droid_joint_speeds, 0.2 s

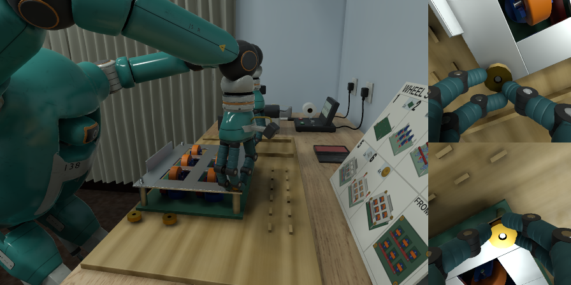R joints 145 48 -123 76 127 -68 158, 609 -137 844, 0 -1 -100, -44 -90 1, 14, tips 0 -16 144, 12 10 144, -12 21 146. L joints 123 56 -83 80 -80 88 -158, 604 151 850, 1 0 -100, -88 48 0, 4, tips 0 11 142, 12 -21 148, -12 1 140. Torso joints 335. Base. Camera 680 -649 1083, -22 93 -29, 98 22 -4

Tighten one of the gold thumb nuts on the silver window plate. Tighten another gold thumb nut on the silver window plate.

[0.00, 0.00, 0.00, 0.00, 0.00, 0.00, 0.00, 1.00, 0.000, -0.105, 0.065, 0.000, 0.041, 0.021, 0.000, 0.115, 0.060, 0.00, 0.00, 0.00, 0.00, 0.00, 0.00, 0.00, 1.00, 0.000, 0.054, 0.026, 0.000, -0.084, 0.034, 0.000, 0.007, -0.002, 0.000, 0.000, 0.000, 0.00]
